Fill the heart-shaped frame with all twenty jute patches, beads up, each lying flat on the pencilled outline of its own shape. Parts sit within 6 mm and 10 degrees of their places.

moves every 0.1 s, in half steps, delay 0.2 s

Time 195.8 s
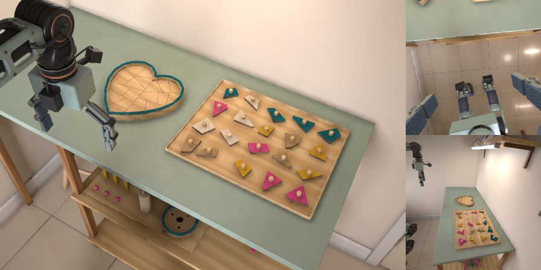C549 R441663386500600499594500466138e399602308

hold
R500496500
R500482500e500482500
R500466500e500464500
R500454500e500456500
R500448500e502458501
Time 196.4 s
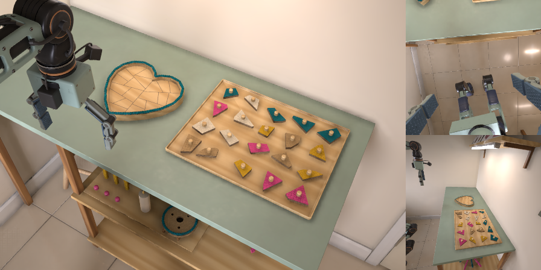C549 R441660386500600499594500466138e399601308

R500452500e502460501
R500458500e500460500
R500462500e500460500
R500460500e500460500
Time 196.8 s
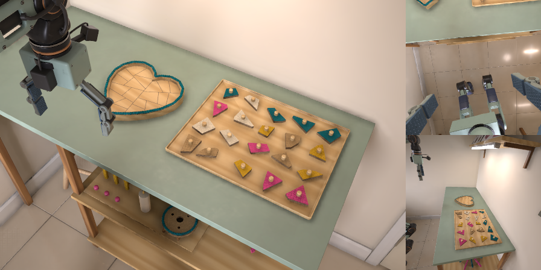C549 R441649386500600499594500466138e400592309

R500462500e500460500
R500468500e498460499
R500480500e498466499
R500494500
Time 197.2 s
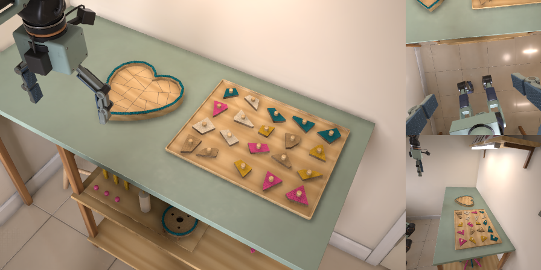C549 R441641386500600499594500466138e400583309

hold
hold
hold
hold
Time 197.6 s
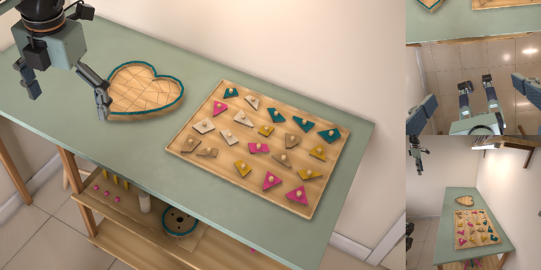C549 R441639386500600499594500466138e399579308

B501499500
B505496498
B510491496
B515485494
B520480492
B524476490
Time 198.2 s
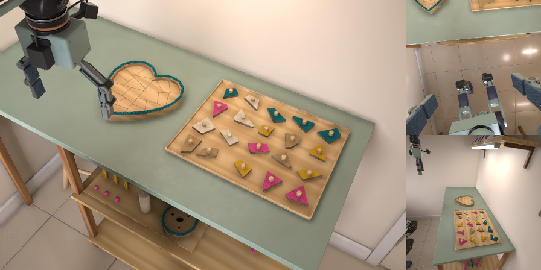C549 R444639387500600499594499465138e402579310

B528473488
B531470487
B534467486
B536464485
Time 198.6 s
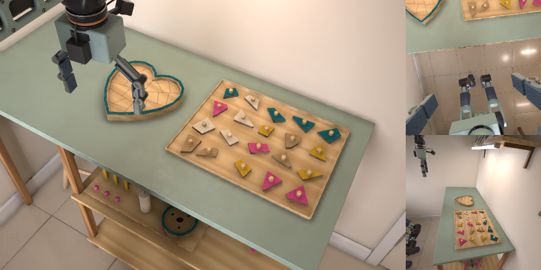C549 R460639391500600499593499463138e415579315

B537463484
B537463484
B538463484
B537463485
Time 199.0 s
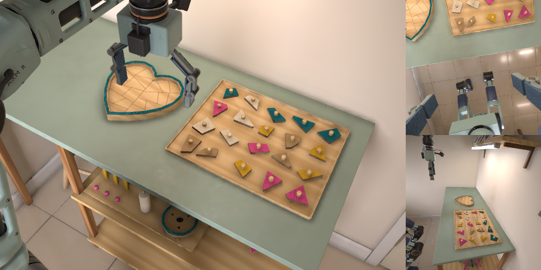C549 R485639397500600499591500458138e436579323

B536464485
B534467486
B531470487
B528473488
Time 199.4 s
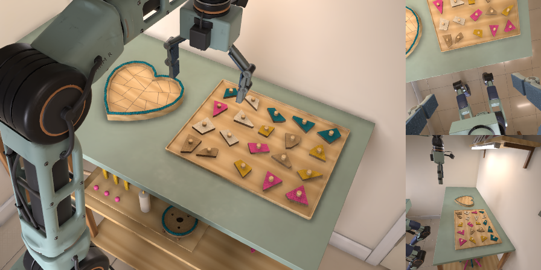C549 R510639402500600499589500454138e459579331

B524477490
B519481492
B514486494
B510491496
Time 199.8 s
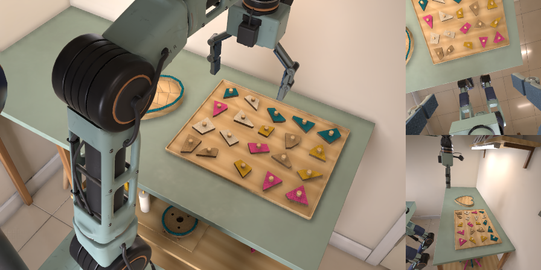C549 R530639405500600499587500451138e476579336

B505495498
hold
hold
hold
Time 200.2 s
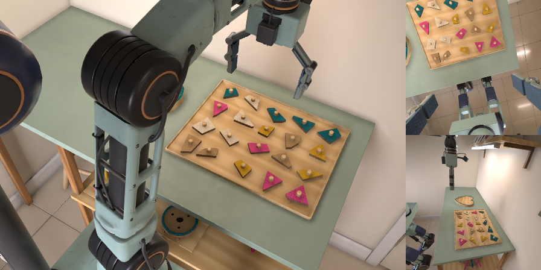C549 R537639406500600499587500450138e482579337

hold
hold
hold
R502512501500500500460
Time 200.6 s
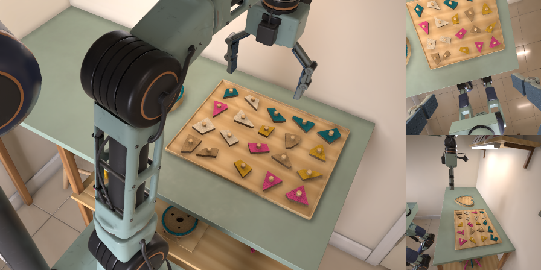C549 R537639406500600499587500450138e482579337

R505526504500500500460
R512542511500502500460
R522556518500502500460
R530574527500502500460
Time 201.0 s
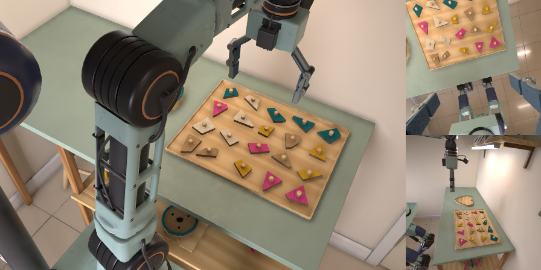C549 R538643406500600499586500450127e482579337

R538584532500502500460
R545594537500504500460
R550604541501504498460
R551610542501504498463
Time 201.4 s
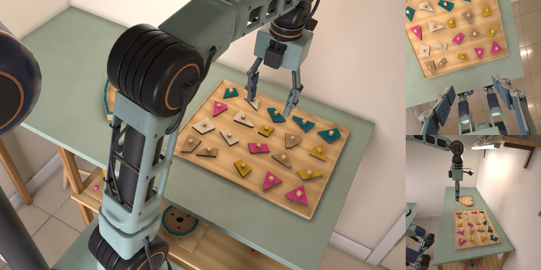C549 R545660413499600499586500448070e488580343

R550614543501504498500
R550614543
R548612542501504498500
R550608541
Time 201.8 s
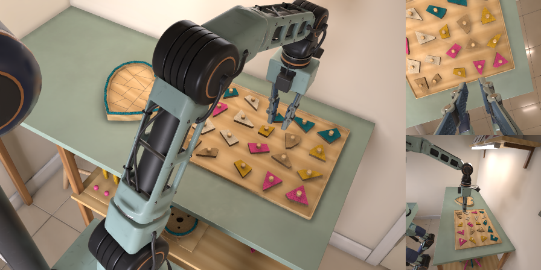C549 R555684422499600498584500446026e501587355

R548606542502504497500
R543598536
R535588530
R525574520
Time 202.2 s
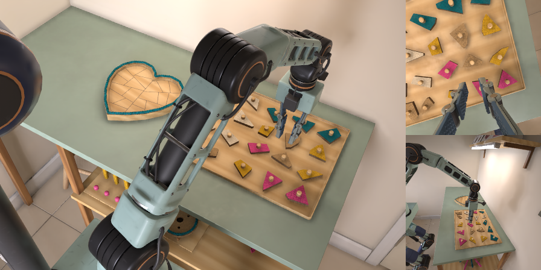C549 R565708430499600498583500444026e513598368

R515558513501502498500
R507540507
R503526502
R501512498
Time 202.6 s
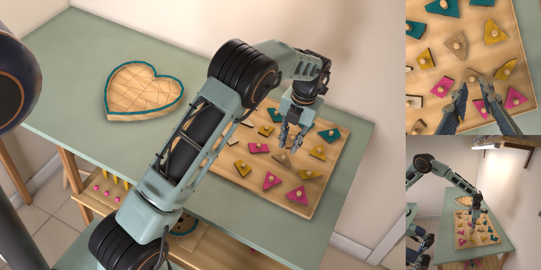C549 R570723434500600498582499443026e520608376

hold
hold
hold
R497506500
R494514501
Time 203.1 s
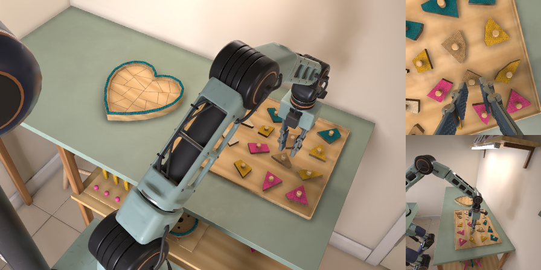C549 R570726434500600499582499443026e521610377

R494524501
R497528500
R498528499
R498526499
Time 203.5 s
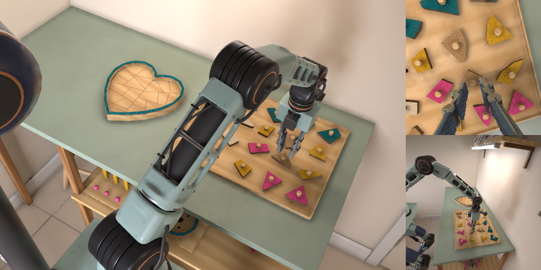C549 R569729434500600499582499443026e521611378

R500518500
R500510500
hold
hold
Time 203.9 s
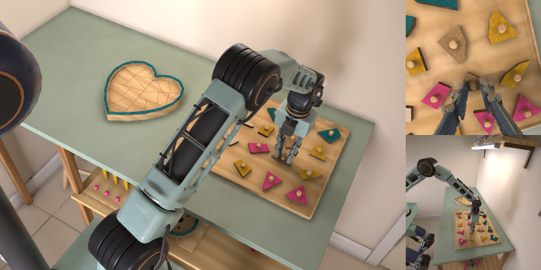C549 R569734434500600499582499443026e523613379

R500500500500500500474
hold
hold
hold
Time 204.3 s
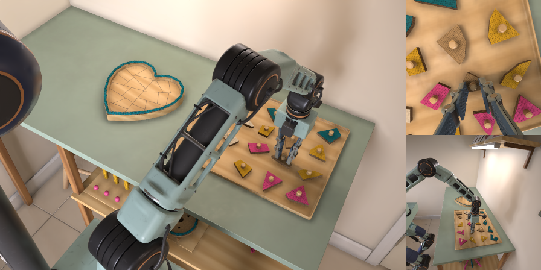C549 R569734434500600499582499443025e523613379

hold
hold
hold
hold
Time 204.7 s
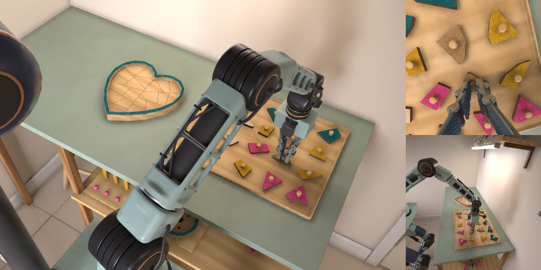C549 R569734434500600499582499443012e523613379

R500488500
R499476502
R490460503500498500500
R480450508500496500500
R458446517500492500500
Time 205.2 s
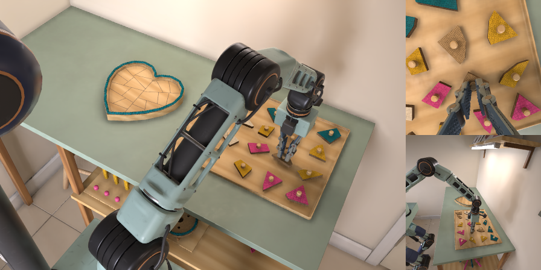C549 R569732434500600499582499443012e522612378

R436450528500486500500
R412462537500480500500
R392478543499476502500
R382490548499474502500
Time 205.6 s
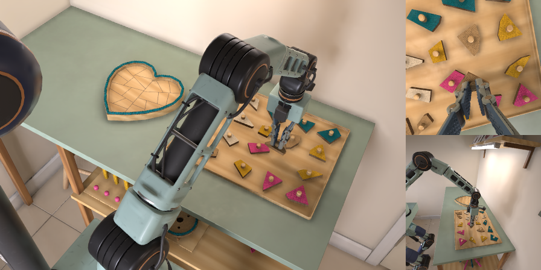C549 R560721438501600500586499448012e515605376

R378498550499474502500
R377500552500474500500
R375502551500474500500
R377500552500474500500
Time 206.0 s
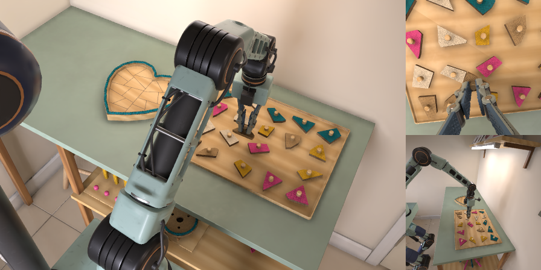C549 R536718448500600499594499465012e505601379

R377500552500474503500
R378500550500474503500
R377500552500472500500
R377500552500472500500
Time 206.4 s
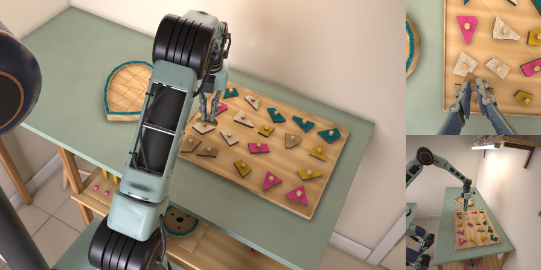C549 R508718459500600499599499484012e495602385

R374500552500474500500
R377500552502474501500
R381500550502474501500
R398502542502478501500
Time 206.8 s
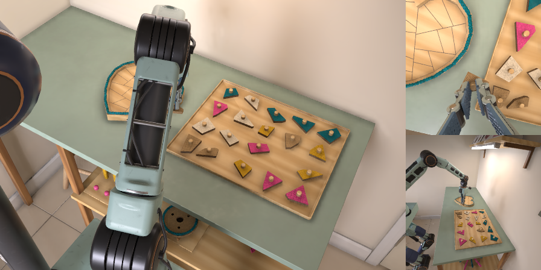C549 R481718470501600498600499505012e485607392

R417506534502482501500
R441512524502486501500
R464518516502492501500
R484518508
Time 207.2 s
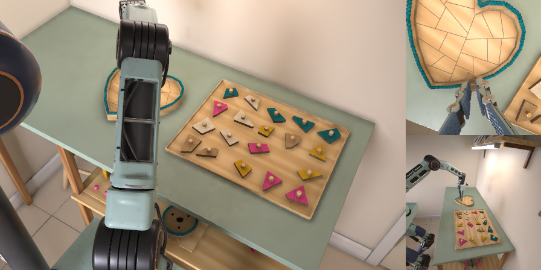C549 R458718480501600499598500522012e475614400

R495514504
R500508500
hold
hold
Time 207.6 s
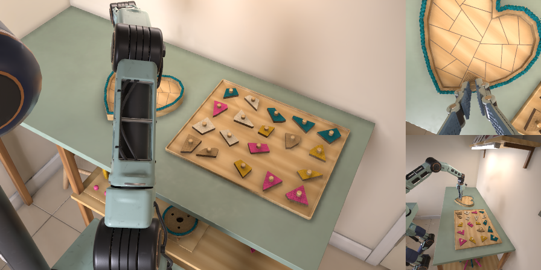C549 R454722482500600500597500525012e473618402

hold
R498502499500500497500
R498506496
R496512495
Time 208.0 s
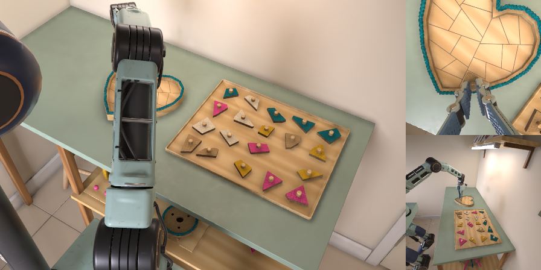C549 R454722482500600500597500525012e473618402

R496514495
R498516496
R498518499500498500500
R498518499
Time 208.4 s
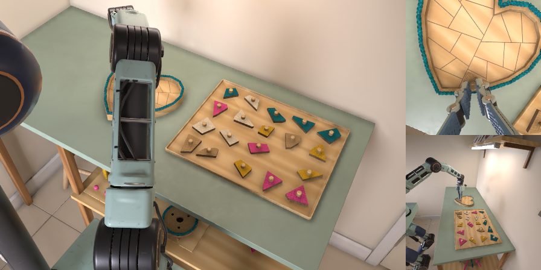C549 R453725481501600499597499525012e472618402

R498516499
R500514500
R502512501
R502512501
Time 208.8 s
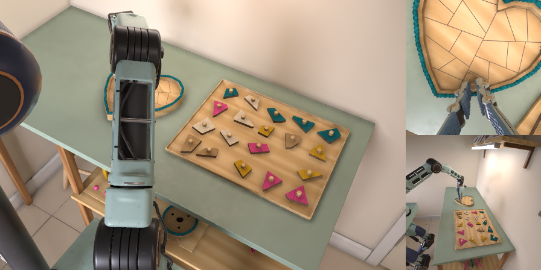C549 R453728480501600499597499526012e472619403

R500510500
hold
hold
R500502500500500500510
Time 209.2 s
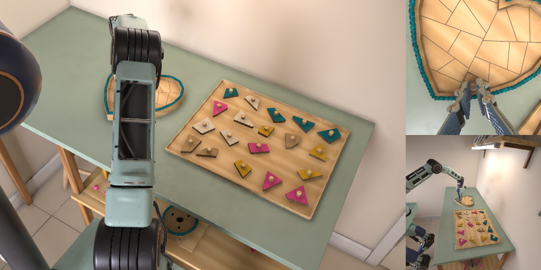C549 R453730480501600499597499526012e472621404

R500502500500500500509
hold
hold
R500496500
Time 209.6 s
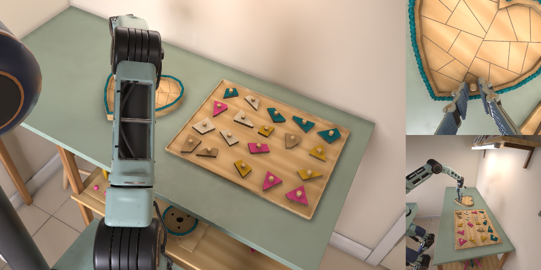C549 R453731480501600499597499526022e472621404

R500488500
R501476498
R505466496500502500500
R517460493500504500505
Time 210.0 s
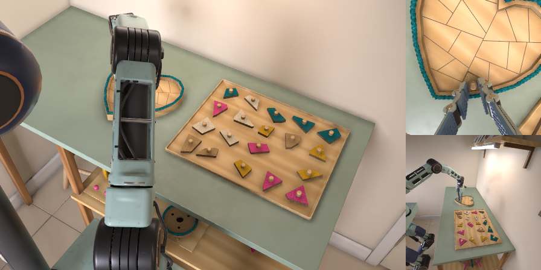C549 R453729480501600500597499526022e472620404

R535460488500504500500
R558470480500506500500
R581482472499510502500e548470475
R598492467499514502500e553472474
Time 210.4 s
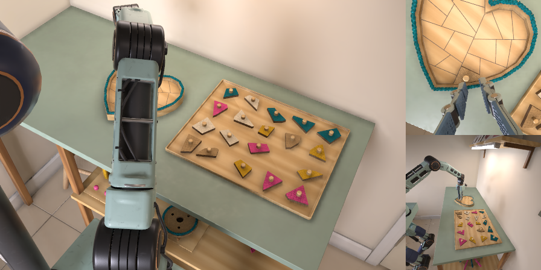C549 R458721479501600500597499523027e474615400

R608498467500514500500e550474472
R610500463498514499500
R614500461498514499500
R611500462500514500500
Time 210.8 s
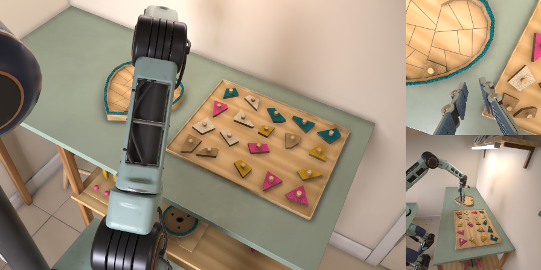C549 R480719471501600500599499514027e485608394

R611500462500514500500
R610500463499514502500
R609502465499514502500
R601508466500514500500
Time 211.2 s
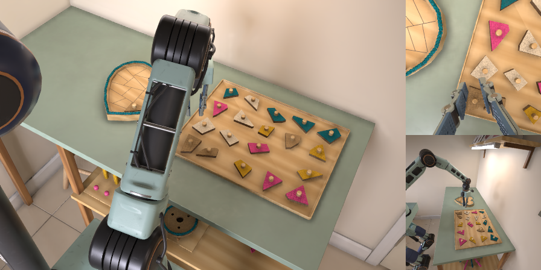C549 R504719463500600500600500503027e495604388

R587516471500512497500
R565524478498508499500
R542530486500506500500
R523530492
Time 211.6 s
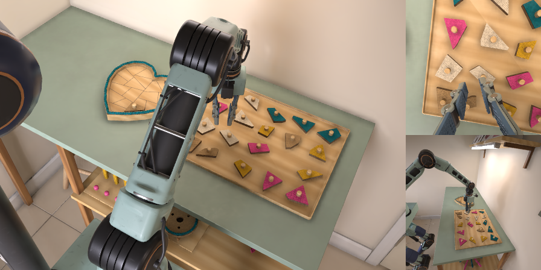C549 R525722456500600499600500494027e503605384

R510524497
R502514501
hold
hold
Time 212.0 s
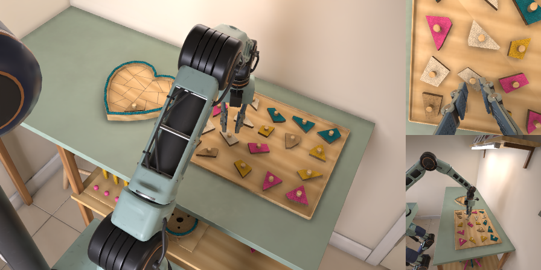C549 R529727455500600500600500492027e507607385

R500500500
hold
R500502500
R500508500
R500514500
R500520500
